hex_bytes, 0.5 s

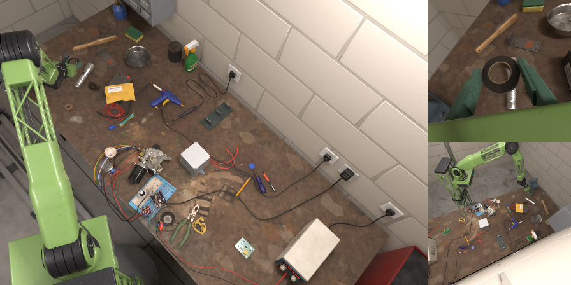R -575 1512 1135, 15 55 82, 98 0 -18, 62. Base. Camera 1675, 9 90 42, 99 -10 0

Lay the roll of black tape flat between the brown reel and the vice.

6DE66B6F38277FD7EB7B4806802802
